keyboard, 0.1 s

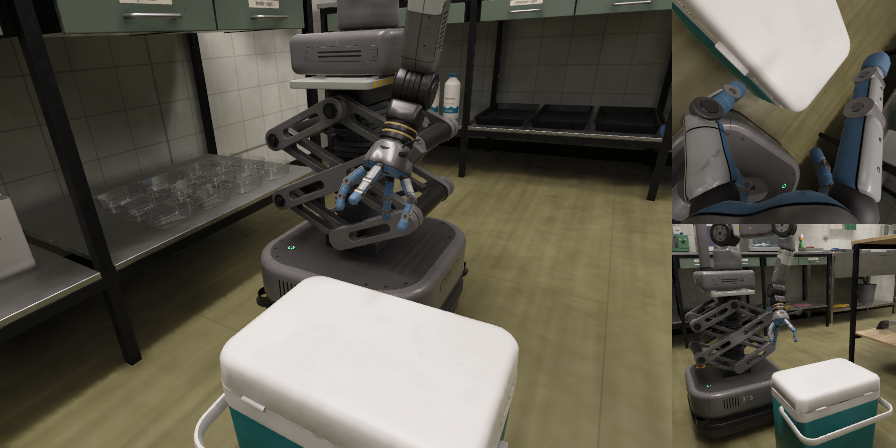R 45 280 662, -38 84 -38, -85 -16 49, 103, tips 0 -59 123, 92 0 112, 0 57 124, -92 0 112. Camera 729, -2 41 91, 100 5 0

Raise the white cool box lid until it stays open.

> d10 f17 s8 k1 x30 thumb 0 -1 0 middle 0 5 -1
